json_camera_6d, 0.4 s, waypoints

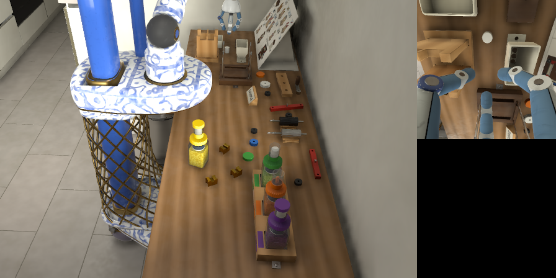R 99 -525 1906, -7 78 62, 85 38 -38, 37, tips 0 -27 147, 23 13 146, -23 13 147. Base. Camera 943, 1 -77 -63
{"arm": {"position": [0.099, -0.525, 1.906], "rotation": [0.528, -0.503, 0.684, 0.847, 0.377, -0.375], "gripper": 0.037, "thumb": [0.000, -0.027, 0.147], "index": [0.023, 0.013, 0.146], "middle": [-0.023, 0.013, 0.147]}, "base": [0.000, 0.000, 0.000]}

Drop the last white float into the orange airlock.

{"arm": {"position": [0.095, -0.505, 1.983], "rotation": [0.610, -0.474, 0.635, 0.790, 0.428, -0.439], "gripper": 0.037, "thumb": [0.000, -0.027, 0.147], "index": [0.024, 0.013, 0.146], "middle": [-0.023, 0.013, 0.147]}, "base": [0.000, 0.000, 0.000]}
